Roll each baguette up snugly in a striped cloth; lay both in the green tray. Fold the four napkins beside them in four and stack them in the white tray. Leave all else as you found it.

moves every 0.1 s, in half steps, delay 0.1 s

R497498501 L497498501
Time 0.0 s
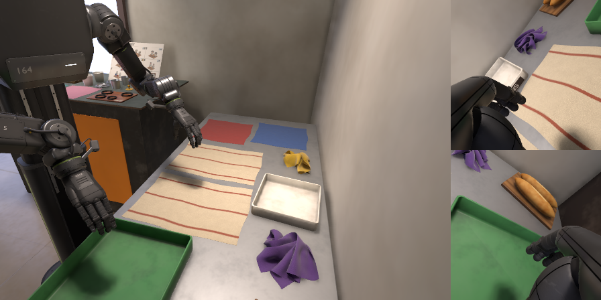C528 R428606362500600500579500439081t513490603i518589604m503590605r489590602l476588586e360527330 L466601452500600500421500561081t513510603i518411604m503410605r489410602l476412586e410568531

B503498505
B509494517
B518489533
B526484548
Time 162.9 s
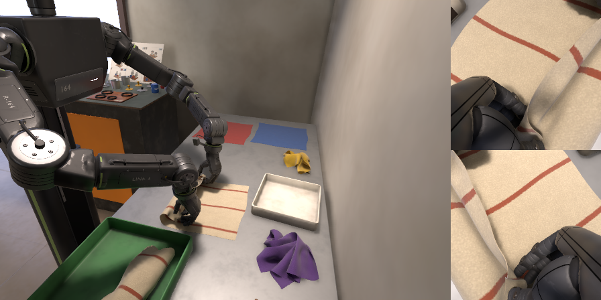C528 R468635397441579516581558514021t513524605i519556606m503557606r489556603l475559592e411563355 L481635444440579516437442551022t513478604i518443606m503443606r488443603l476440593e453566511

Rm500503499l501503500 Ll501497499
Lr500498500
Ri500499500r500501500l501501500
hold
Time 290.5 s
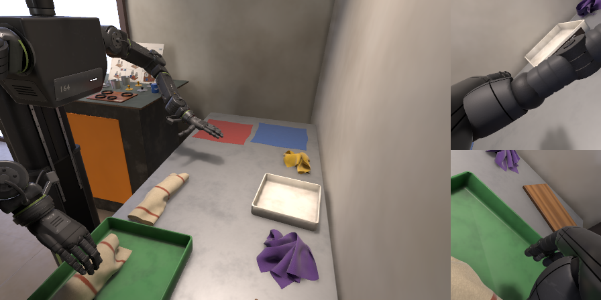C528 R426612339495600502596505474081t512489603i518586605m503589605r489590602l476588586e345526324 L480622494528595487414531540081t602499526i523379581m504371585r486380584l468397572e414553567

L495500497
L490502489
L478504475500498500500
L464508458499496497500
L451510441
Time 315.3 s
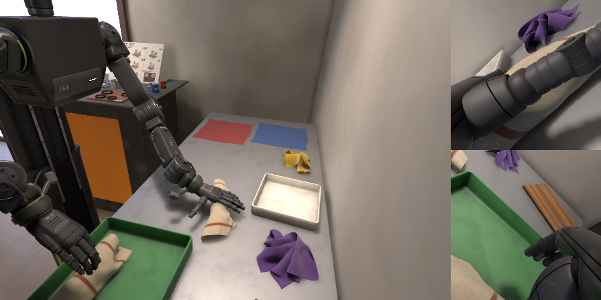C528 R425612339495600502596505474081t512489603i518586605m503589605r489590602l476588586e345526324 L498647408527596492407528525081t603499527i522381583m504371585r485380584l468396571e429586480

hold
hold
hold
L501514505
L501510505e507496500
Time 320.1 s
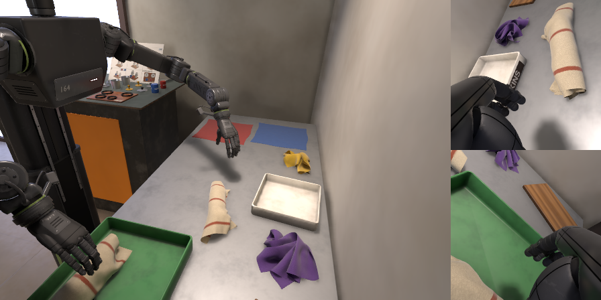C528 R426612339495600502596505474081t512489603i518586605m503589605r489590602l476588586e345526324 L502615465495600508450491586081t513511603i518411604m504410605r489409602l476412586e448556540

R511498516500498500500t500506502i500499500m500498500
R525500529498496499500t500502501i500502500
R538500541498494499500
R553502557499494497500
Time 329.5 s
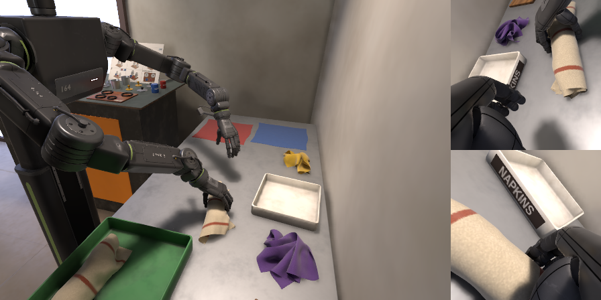C528 R497639412503600500600497502056t514505605i517576607m503570607r490569602l477573592e422560366 L502615465495600507450491586081t513511603i518411604m504410605r489409602l476412586e448555540

R497492498l500499500
R497484498
R495474497500502500500l500499500
R495464497l500499500
R493454496l500499500
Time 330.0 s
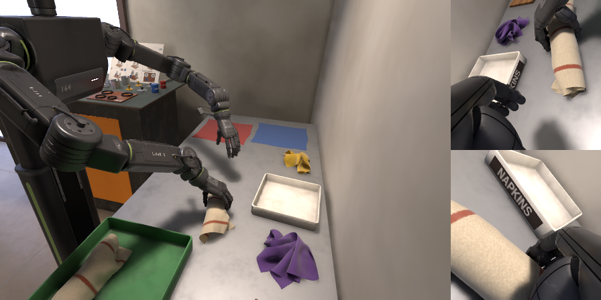C528 R497637411503600500600497502056t514505605i517576607m503570607r490569602l477571592e422559365 L502615465495600507450491586081t513511603i518411604m504410605r489409602l476412586e448555540

R491450492500502500500l500499500e503470476
R488448488500504500500l500499500
R482450480r500498500l500499500
R478454471500506500500l500499500
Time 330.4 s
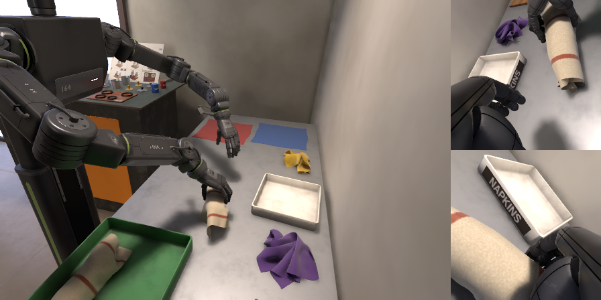C528 R496629410503600500600497501056t514505605i517576607m503570607r490570602l477570592e422555361 L502615465495600507450491586081t513511603i518411604m504410605r489409602l476412586e448555540

R471460459500506500500
R466464452499508502500r500498500
R462468443499508502500
R461470440501508503500e466474447
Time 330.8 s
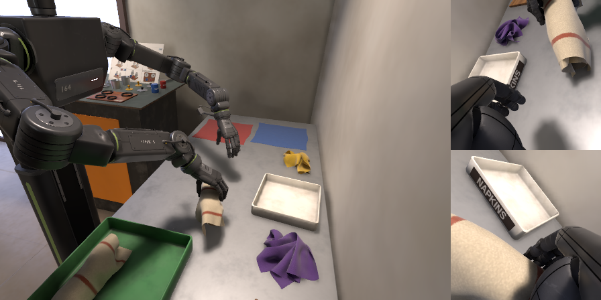C528 R492622405503600500600497498057t514504605i517576607m503571607r490571602l477569592e418551353 L502615465495600507450491586081t513511603i518411604m504410605r489409602l476412586e448555540

R459472439502508501500r500498500e463472448
R460474442502508501500
R463476448499508502500
R470480457499506502500r500498500
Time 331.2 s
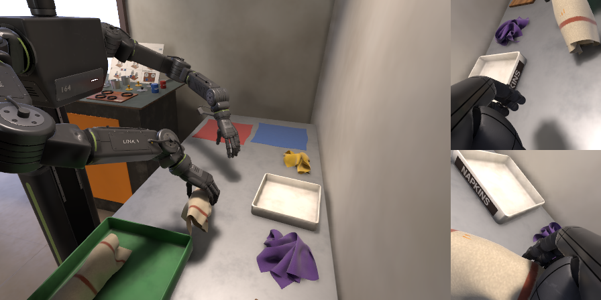C528 R485618395502600500600498493056t516505605i517576607m502571607r489571602l477570592e412547345 L502615465495600507450491586081t513511603i518411604m504410605r489409602l476412586e448555540

R477484468
R484488476500502500500r500498500
R489492487500502500500
hold
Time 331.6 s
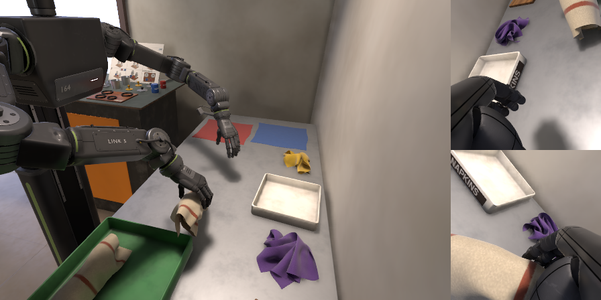C528 R481615388502600499600498490056t516505605i517576607m502571607r489570602l477570592e407544340 L502615465495600508450491586081t513511603i518411604m504410605r489409602l476412586e448555540

Rr500498500
hold
Rr500498500
Rr500498500
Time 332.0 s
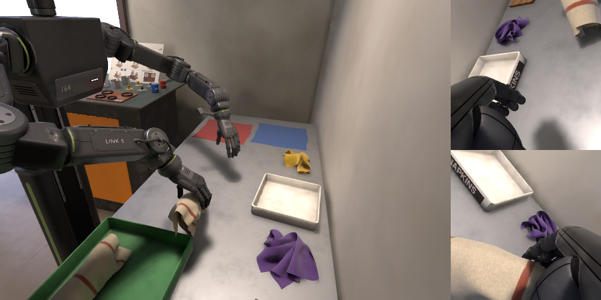C528 R481615387502600499599498490056t516505605i517576607m502571607r489570602l477570592e407544339 L502615465495600508450491586081t513511603i518411604m504410605r489409602l476412586e448555540

hold
Rr500498500
hold
Rr500498500
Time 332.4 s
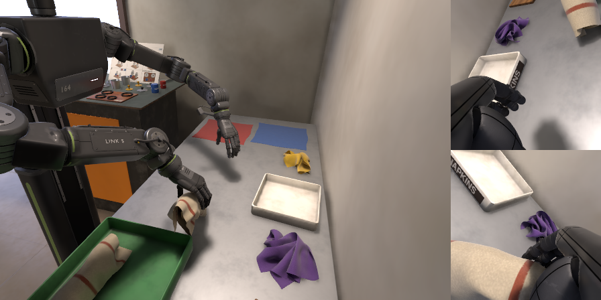C528 R481615387502600499599498490056t516505605i517576607m502570607r489569602l477570592e407544339 L502615465495600508450491586081t513511603i518411604m504410605r489409602l476412586e448555540

hold
R498498499
hold
hold
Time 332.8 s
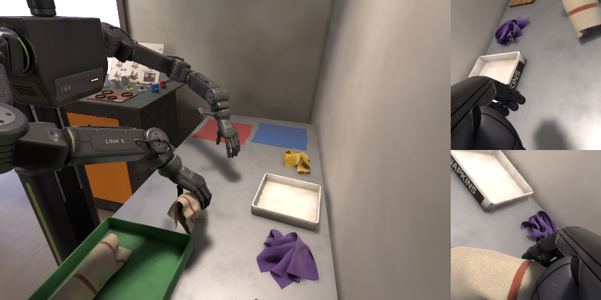C528 R481615387502600499599498490056t516505605i517576607m502571607r489569602l477570592e407544339 L502615465495600508450491586081t513511603i518411604m504410605r489409602l476412586e448555540

hold
hold
Rr500498499
hold
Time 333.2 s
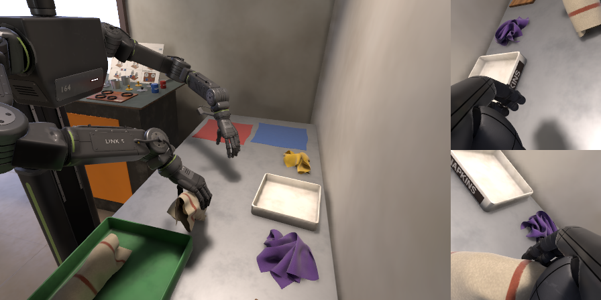C528 R481615387502600499599498490056t516505605i517576607m502571607r489568602l477570592e407544339 L502615465495600508450491586081t513511603i518411604m504410605r489409602l476412586e448555540

Rr500498500
hold
hold
hold
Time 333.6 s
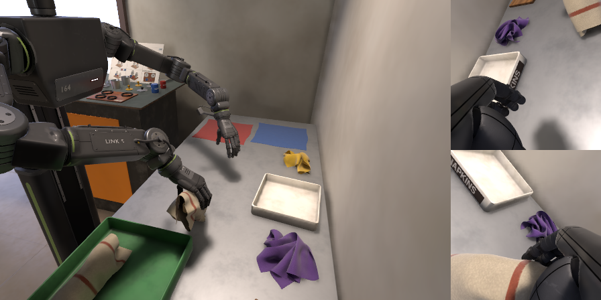C528 R481615387502600499599498490056t516505605i517576607m502571607r489568602l477570592e407544339 L502615465495600508450491586081t513511603i518411604m504410605r489409602l476412586e448555540

hold
hold
hold
hold
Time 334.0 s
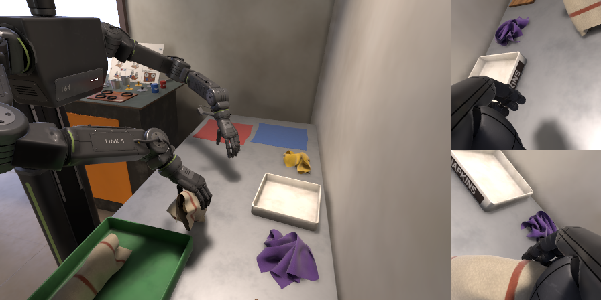C528 R481615387502600499599498490056t516505605i517576607m502571607r489568602l477570592e407544339 L502615465495600508450491586081t513511603i518411604m504410605r489409602l476412586e448555540

hold
hold
hold
hold
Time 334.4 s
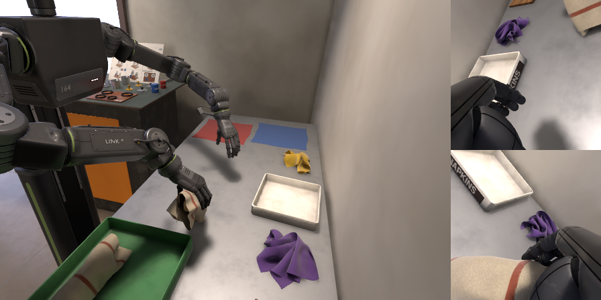C528 R481615387502600499599498490056t516505605i517576607m502571607r489568602l477570592e407544339 L502615465495600508450491586081t513511603i518411604m504410605r489409602l476412586e448555540

hold
hold
hold
hold
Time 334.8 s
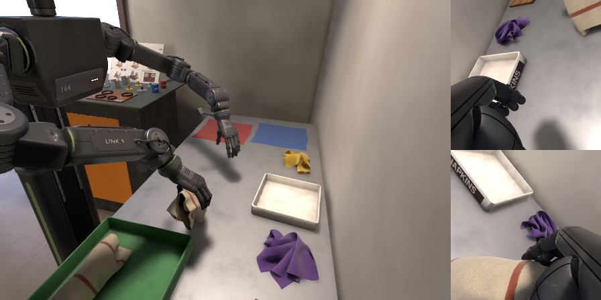C528 R481615387502600499599498490056t516505605i517576607m502571607r489568602l477570592e407544339 L502615465495600508450491586081t513511603i518411604m504410605r489409602l476412586e448555540

hold
hold
hold
hold
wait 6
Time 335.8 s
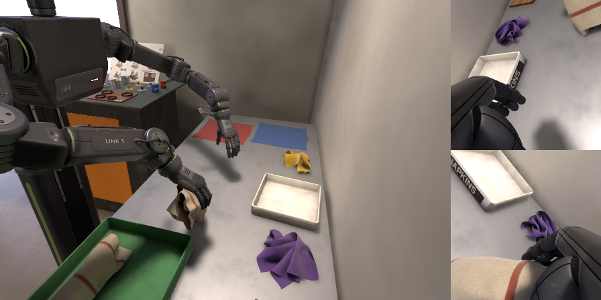C528 R481615387502600499599498490057t516505605i517576607m502571607r489568602l477570592e407544339 L502615465495600508450491586081t513511603i518411604m504410605r489409602l476412586e448555540

hold
hold
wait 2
R500500500
R503502502500498500500
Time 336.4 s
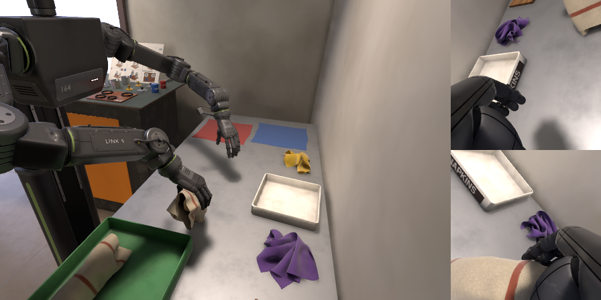C528 R481615387502600499599498490057t516505605i517576607m502571607r489568602l477569592e407544339 L502615465495600508450491586081t513511603i518411604m504410605r489409602l476412586e448555540

R511506502500494500500
R517508503501492498500
R524514503501488498500
R529516506501486498500
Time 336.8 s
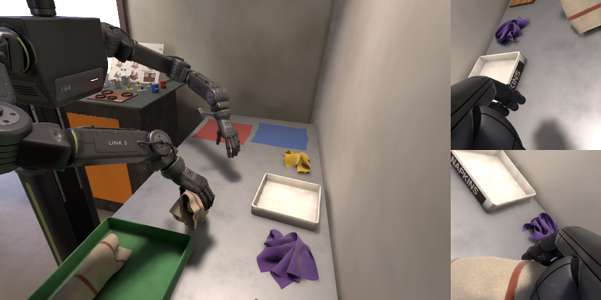C528 R483616388502600499600498493057t516505605i517576607m502571607r489568602l477569592e408545340 L502615465495600508450491586081t513511603i518411604m504410605r489409602l476412586e448555540

R534520506501484498500
R538522506501484498500
R539522505501482498500
R538522506501482498500
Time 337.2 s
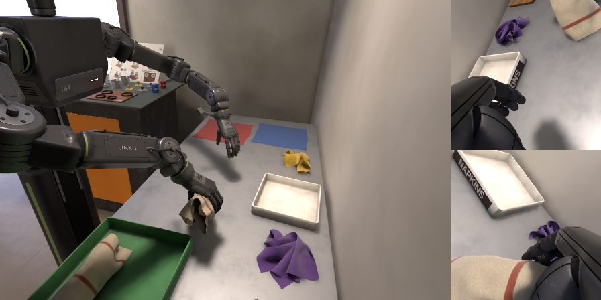C528 R489620389502600500600498502056t516505605i517576607m502571607r489568602l477569592e411546343 L502615465495600508450491586081t513511603i518411604m504410605r489409602l476412586e448555540

R538522506499482497500
R535524507499484497500
R529526506499486497500
R522528506501488498500e523506528
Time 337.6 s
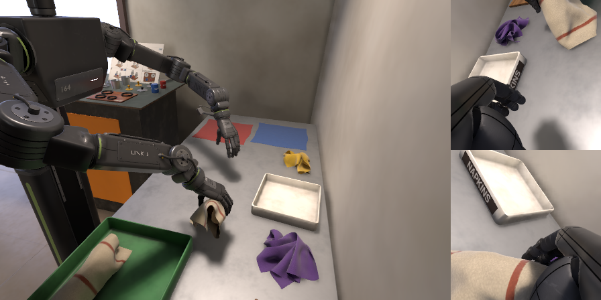C528 R496624390502600500599498512055t516506605i517576607m502570606r489567602l477569592e415547348 L502615465495600508450491586081t513511603i518411604m504410605r489409602l476412586e448555540

R513530505501490498500e518508525
R506532506
R497534505
R491536507
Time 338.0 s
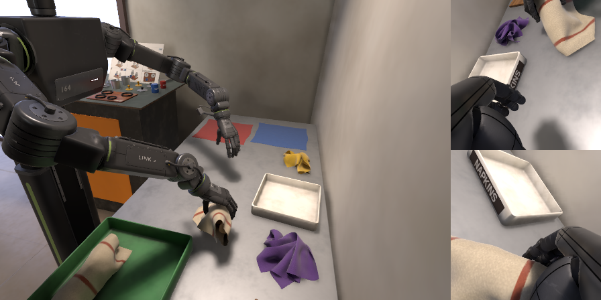C528 R499629391503600500599497517055t516506605i517576607m502570606r489568602l477569592e418548352 L502615465495600508450491586081t513511603i518411604m504410605r489409602l476412586e448555540

R489538507i500499500m501486498r501498500l500499500 L498500499
R488536505
R488534505
R491524504t499514498i500497499m501488497r500498499l500498500
